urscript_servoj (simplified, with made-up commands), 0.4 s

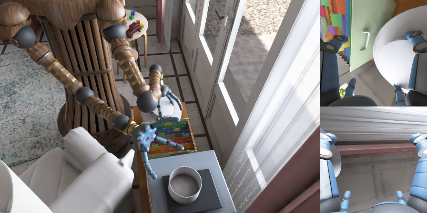R joints -60 42 25 77 20 -14 9, 799 447 606, 73 65 22, 35 -63 69, 195, tips 0 -129 166, 129 0 166, 0 129 166, -129 0 166. L joints 16 74 139 140 -21 -110 -105, 266 544 204, 58 21 -79, -28 -85 -44, 195, tips 0 119 172, 105 0 178, 0 -104 179, -121 -2 172. Torso joints 108. Camera 1308 334 1492, -64 10 -76, 13 99 2
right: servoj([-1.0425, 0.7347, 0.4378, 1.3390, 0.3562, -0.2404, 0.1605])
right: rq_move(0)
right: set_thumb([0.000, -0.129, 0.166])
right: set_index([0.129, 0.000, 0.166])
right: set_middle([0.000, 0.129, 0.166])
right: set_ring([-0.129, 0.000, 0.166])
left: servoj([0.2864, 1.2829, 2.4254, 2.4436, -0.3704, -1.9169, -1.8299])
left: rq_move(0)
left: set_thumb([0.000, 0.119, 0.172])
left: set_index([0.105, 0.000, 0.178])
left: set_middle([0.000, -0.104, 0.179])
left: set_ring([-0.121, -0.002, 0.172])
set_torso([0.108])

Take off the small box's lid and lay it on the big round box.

right: set_index([0.130, 0.000, 0.166])
right: set_middle([0.000, 0.130, 0.166])
left: servoj([0.2858, 1.2770, 2.4332, 2.4350, -0.3622, -1.9110, -1.8298])
left: rq_move(8)
left: set_thumb([0.001, 0.112, 0.175])
left: set_ring([-0.111, 0.005, 0.176])
